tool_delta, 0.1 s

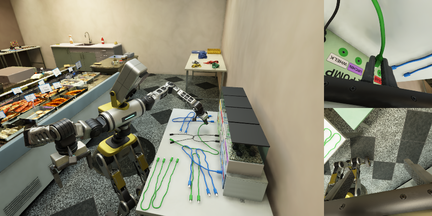R -343 548 527, 0 100 0, -66 0 -75, 110. L 357 822 1346, 45 87 22, -43 0 90, 14. Base. Camera 911, -1 45 89, 100 2 0

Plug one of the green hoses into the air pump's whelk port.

R500500500 L505488500509500516486
